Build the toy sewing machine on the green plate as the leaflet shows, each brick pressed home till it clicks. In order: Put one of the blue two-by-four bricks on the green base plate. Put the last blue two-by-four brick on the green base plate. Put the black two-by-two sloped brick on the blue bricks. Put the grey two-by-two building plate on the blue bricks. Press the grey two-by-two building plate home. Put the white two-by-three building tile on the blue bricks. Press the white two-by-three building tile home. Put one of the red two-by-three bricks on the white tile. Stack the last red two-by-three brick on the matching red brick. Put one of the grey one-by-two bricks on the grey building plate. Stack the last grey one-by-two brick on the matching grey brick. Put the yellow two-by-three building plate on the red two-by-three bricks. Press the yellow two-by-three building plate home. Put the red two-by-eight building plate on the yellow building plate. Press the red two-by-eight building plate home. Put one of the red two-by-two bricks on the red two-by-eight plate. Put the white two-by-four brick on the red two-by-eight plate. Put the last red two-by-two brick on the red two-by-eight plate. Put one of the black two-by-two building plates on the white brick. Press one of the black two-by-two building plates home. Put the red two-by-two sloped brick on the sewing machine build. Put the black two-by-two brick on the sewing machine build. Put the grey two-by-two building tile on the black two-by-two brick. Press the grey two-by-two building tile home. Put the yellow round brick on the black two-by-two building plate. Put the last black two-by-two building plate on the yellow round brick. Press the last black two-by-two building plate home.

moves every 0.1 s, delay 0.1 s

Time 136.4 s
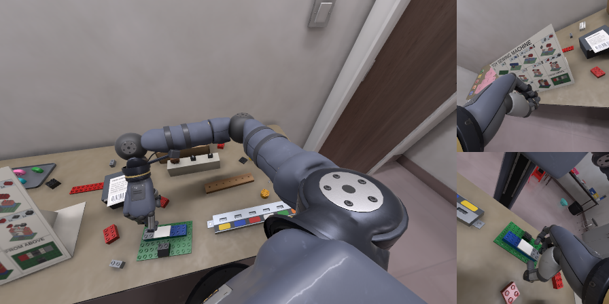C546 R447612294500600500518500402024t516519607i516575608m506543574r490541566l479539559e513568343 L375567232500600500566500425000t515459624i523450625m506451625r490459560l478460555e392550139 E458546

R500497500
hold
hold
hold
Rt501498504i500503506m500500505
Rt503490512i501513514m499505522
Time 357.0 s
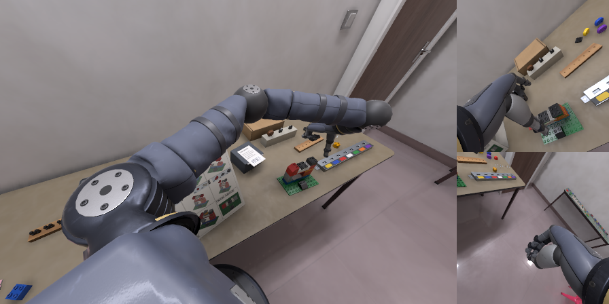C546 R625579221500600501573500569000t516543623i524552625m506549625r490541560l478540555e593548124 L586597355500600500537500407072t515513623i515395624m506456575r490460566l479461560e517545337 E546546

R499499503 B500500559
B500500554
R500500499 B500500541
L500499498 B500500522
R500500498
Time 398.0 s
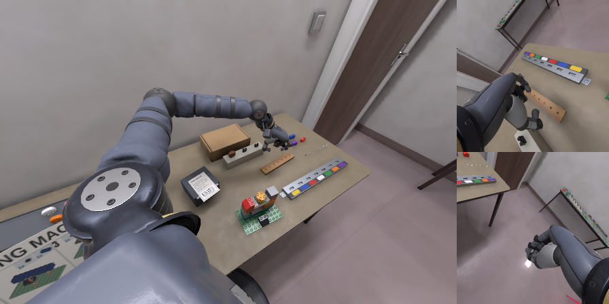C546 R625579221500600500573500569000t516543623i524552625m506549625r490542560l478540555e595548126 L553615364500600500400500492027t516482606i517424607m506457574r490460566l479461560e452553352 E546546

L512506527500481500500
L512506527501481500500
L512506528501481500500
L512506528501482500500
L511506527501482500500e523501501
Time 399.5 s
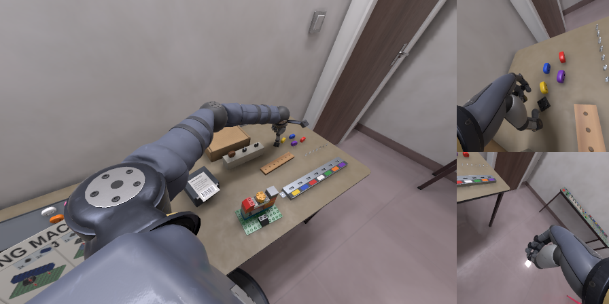C546 R625579221500600500573500569000t516543623i524552625m506549625r490542560l478540555e595548126 L571632405500600499457500410027t516482606i517424607m506457574r490460566l479461560e490562348 E546546

hold
hold
hold
hold
L500510501
L499521503
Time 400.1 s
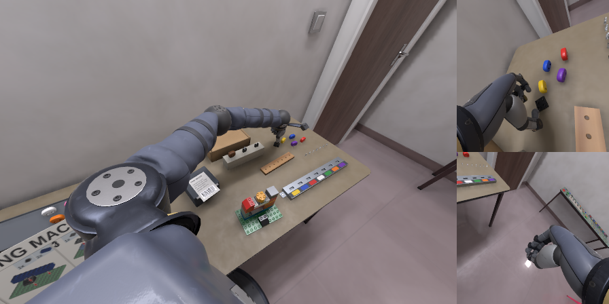C546 R625579221500600500573500569000t516543623i524552625m506549625r490542560l478540555e595548126 L571635405499600500460500409027t516482606i517424607m506457574r490460566l479461560e492564347 E546546

L499524502
L500520501e508508495
L500515500
L500509500
L500506500
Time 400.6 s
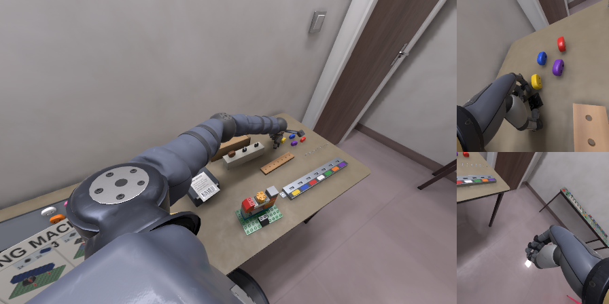C546 R625579221500600500573500569000t516543623i524552625m506549625r490542560l478540555e595548125 L571645406499600500460500409027t516482606i517424607m506457574r490460566l479461560e496569345 E546546

L500504500
hold
hold
Lt501497500i500504501
L500502500t501496500
Li500504501
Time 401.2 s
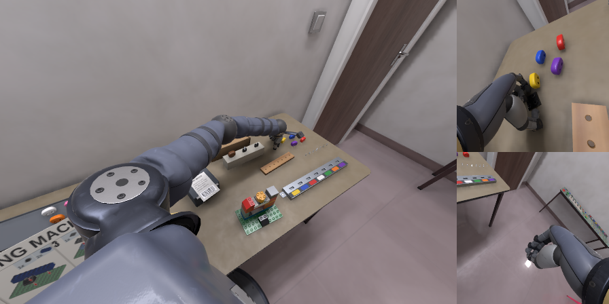C546 R625579221500600500573500569000t516543623i524552625m506549625r490542560l478540555e595548126 L571647406500600500460500409026t516482606i517424607m506457574r490460566l479461560e497570344 E546546

Lt500497500i500505500
hold
Li501505500
Lt500497500i500504501
Li500502501
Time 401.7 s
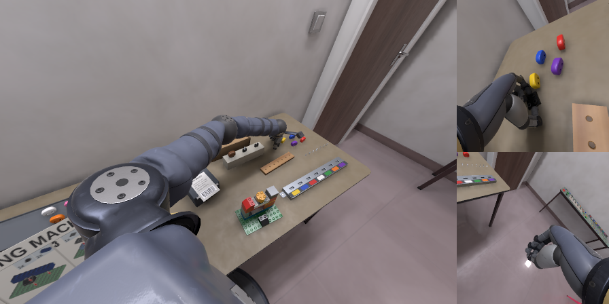C546 R625579221500600500573500569000t516543623i524552625m506549625r490542560l478540555e595548126 L571647407500600500460500409018t517477606i517432607m506457574r490460566l479461560e497571344 E546546

Lt500500499i500501500m500500499
Lt500498499i500503499m500500497r500500497l500500497
Ll501500497
Lt501497499i501504499m500500497r500500497
Lm500500497r500500497l501499498
Lm500500497l500500498
Lm500500497r500500497l500500498
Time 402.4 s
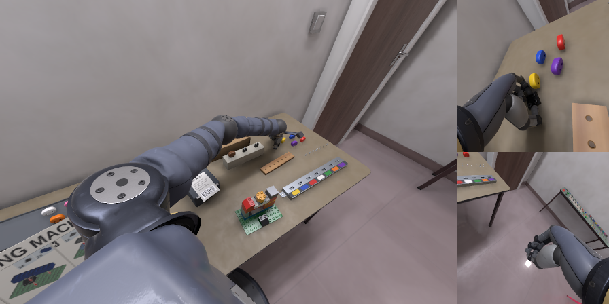C546 R625579221500600500573500569000t516543623i524552625m506549625r490542560l478540555e595548126 L571647407500600500460500409016t517475606i518432607m506456570r490460562l479460556e497571344 E546546

L500500499t499497499i500505499m500500497r500499497l500500498
L500491499t500494498i501508497m500500497l500499498
L500479500500501500500t500492497i501510496m500500497r500499498l500499498
L500463501500507500500t500491497i502511496m500499498r500499498
L500452500500513500500m500499498l500499498
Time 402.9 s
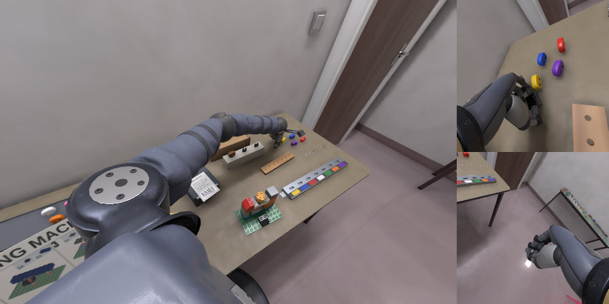C546 R625579221500600500573500569000t516543623i524552625m506549625r490542560l478540555e595548125 L571643406500600500459500409015t517475607i517433607m506456565r490459558l478460553e495568345 E546546

L499448500500516499500r500499499e478473512
L499448500499518500500r499499499
L500447500499519500500
L501447500500518500500
L500447500500518500500
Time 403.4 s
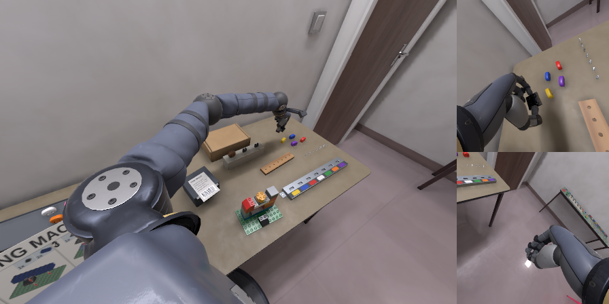C546 R625579221500600500573500569000t516543623i524552625m506549625r490542560l478540555e595548126 L571618406500600500437500423016t517475607i518433608m506455563r490458556l478459551e485556351 E546546

L500448499500518500500
L498448497500518500500e498479500
L497449492499518500500
L493453484500518500500
L489459474500519500500
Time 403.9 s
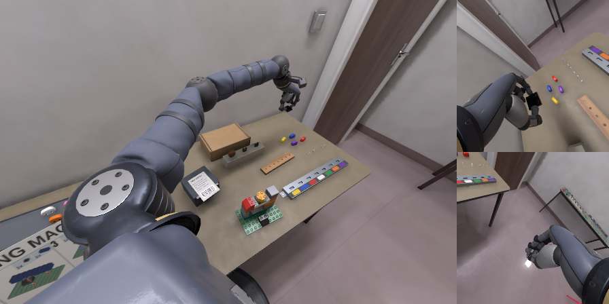C546 R625579221500600500573500569000t516543623i524552625m506549625r490542560l478540555e595548126 L571589405500600500414500448016t517475607i518433608m506455563r490458556l478459551e482544352 E546546

L484469465500518500500
L481479458499518500500
L480490454499518500500e466499502
L480496452499518500500e468500501
L479500451499518501500
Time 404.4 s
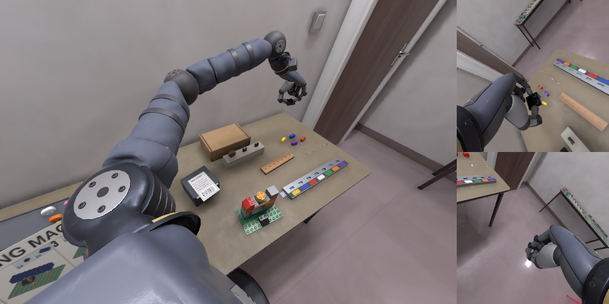C546 R625579221500600500573500569000t516543623i524552625m506549625r490542560l478540555e595548126 L562571385500600500401501484016t517475607i518433608m506455563r490458556l478459551e467541353 E546546

L479501451499518501500
L479502451499518500500
L479502451499518500500
L480501451499518501500e481502497
L480501451499518501500e481499496
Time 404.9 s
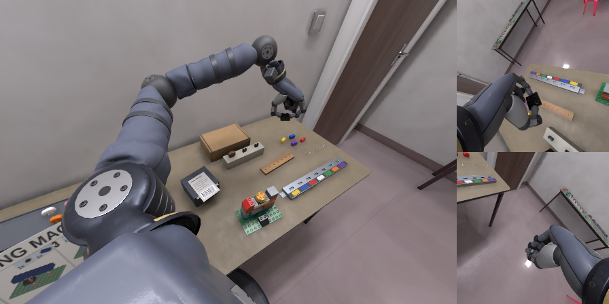C546 R625579221500600500573500569000t516543623i524552625m506549625r490542560l478540555e595548126 L550571359500600500402500518016t517475607i518433608m506455563r490458556l478459551e452544352 E546546

L480502451499518500500
L480502451499518500500
L479503451499518501500
L479507452499518501500
L481514454499518500500
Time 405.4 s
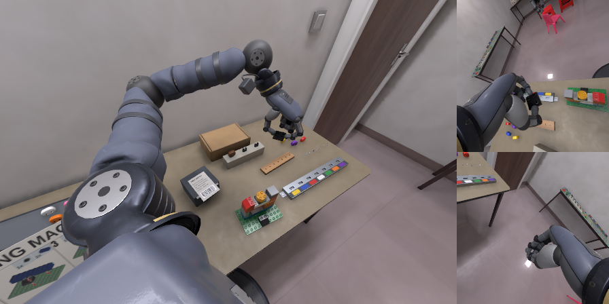C546 R625579221500600500573500569000t516543623i524552625m506549625r490542560l478540555e595548126 L540571335500600501412500547016t517475607i518433608m506455563r490458556l478459551e444544351 E546546

L483524458499518500500
L487535467499518501500e497509500
L490544476499518501500e501512500
L494549485499518500500e504515501
L497551493500517500500
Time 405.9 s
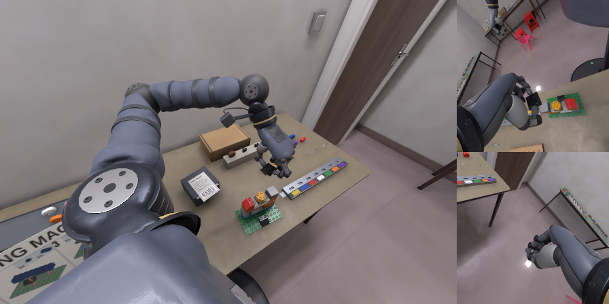C546 R625579221500600500573500569000t516543623i524552625m506549625r490542560l478540555e595548126 L530586312500600500436500577016t517475607i518433608m506455563r490458556l478459551e441550350 E546546

L499547498500516500500
L500542500500514500500
L500532500500509500500
L500521500500504500500
L500510500
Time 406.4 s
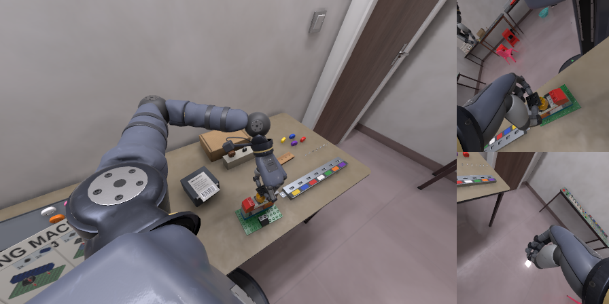C546 R625579221500600500573500569000t516543623i524552625m506549625r490542560l478540555e595548126 L529610310499600500459500591016t517475607i518433608m506455563r490458556l478459551e446558351 E546546

L500503500
hold
hold
hold
L500500500500500504500
L501500500500500509500
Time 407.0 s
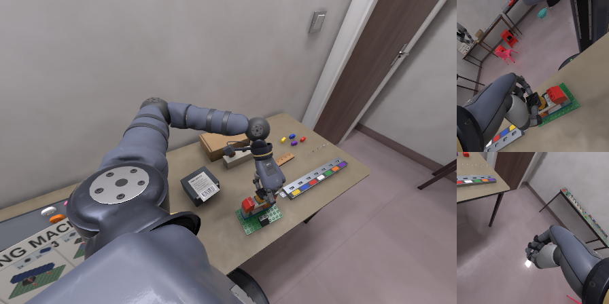C546 R625579221500600500573500569000t516543623i524552625m506549625r490542560l478540555e595548126 L529613310499600500460500591016t517475607i518433608m506455563r490458556l478459551e446559351 E546546

L502500500500499511500
L502501499500499510500
L501504499500500506500
L500505500
L499505501
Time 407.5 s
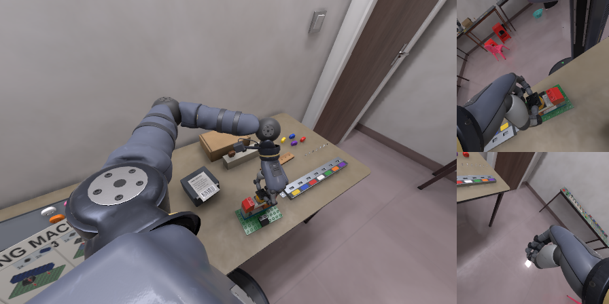C546 R625579221500600500573500569000t516543623i524552625m506549625r490542560l478540555e595548126 L529614310484599500460493591016t517475607i518433608m506455563r490458556l478459551e454560352 E546546

L499504500
L500503500
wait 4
L500501500
L500499500
hold
hold
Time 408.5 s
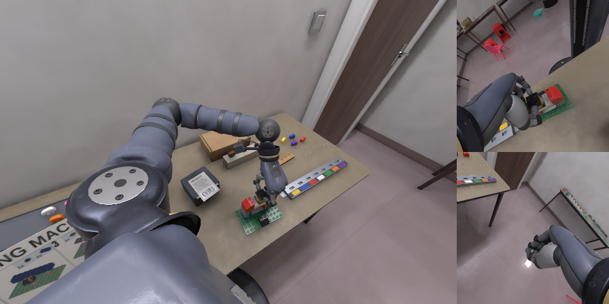C546 R625579221500600500573500569000t516543623i524552625m506549625r490542560l478540555e595548126 L529615310484599500460493591016t517475607i518433608m506455563r490458556l478459551e454560352 E546546

L500501499501500501500
L500503499e502496501
L500503500500500500500
hold
hold
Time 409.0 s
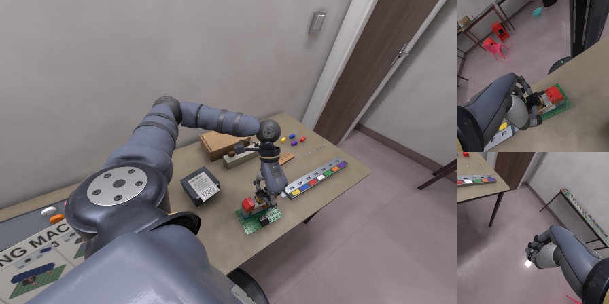C546 R625579221500600500573500569000t516543623i524552625m506549625r490542560l478540555e595548126 L529615310483599501460493591016t517475607i518433608m506455563r490458556l478459551e455559352 E546546

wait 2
L500501500
L500500501t500493497i501508497r500499499
Lt500497499i500503499r500499500
Lt500501500i500499500r500501500
Lt500503500i500498500r500501500
Lt500504501i500496500
Lt500505500i500496500
Lt499503500i499495500m500501505r500501502l500501504
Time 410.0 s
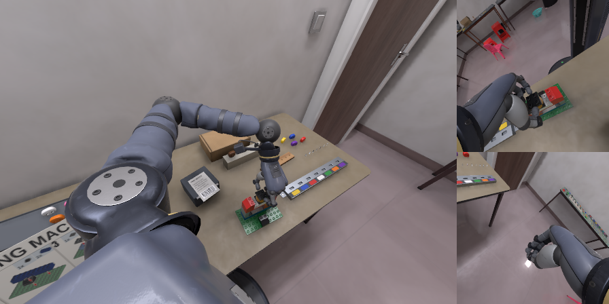C546 R625579221500600500573500569000t516543623i524552625m506549625r490542560l478540555e595548126 L529615310483599500460493591021t517478608i517430608m506455563r490458556l478459551e455559352 E546546

Lt499501499m500500506r500501506l500501503
Lm500500506r500501505l501502506
Lm500500506l501501504
L500499500500500499500r500500502l500500503
L500497500500500495500r500500502l500500502
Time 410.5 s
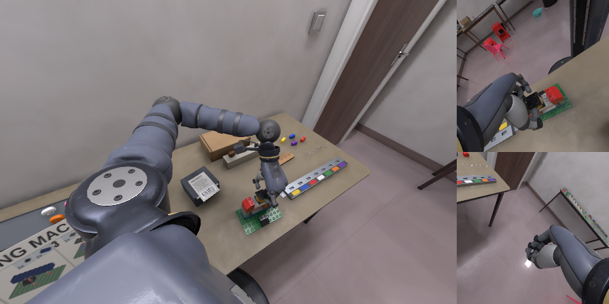C546 R625579221500600500573500569000t516543623i524552625m506549625r490542560l478540555e595548126 L529615310483599500460493591025t516480607i516426608m506456571r490460562l478461557e455559352 E546546

L499495500500500491500m500500501r500500502
L498493500500501490500m500500501r500500502
L497493502500501490500r500500502l501500501
L494496513499500493500r500500502
L491500522
